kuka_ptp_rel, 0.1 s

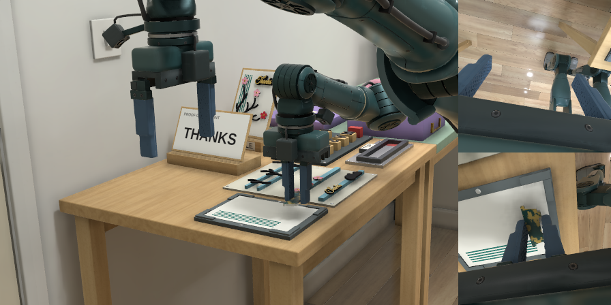R joints 57 7 -70 101 59 -110 172, 364 33 48, 0 -1 -100, -100 -2 0, 21. L joints -11 112 20 117 113 -88 33, 353 369 232, 0 0 -100, 0 -100 0, 110. Torso joints 334. Base. Camera -160 984 420, 56 -79 -26, -82 -57 -4

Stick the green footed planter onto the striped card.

R: PTP_REL {A1 -0.75, A2 -1.92, A3 0.05, A4 -1.48, A5 -1.40, A6 -0.20, A7 -0.09}
R: GRIP(0.0)
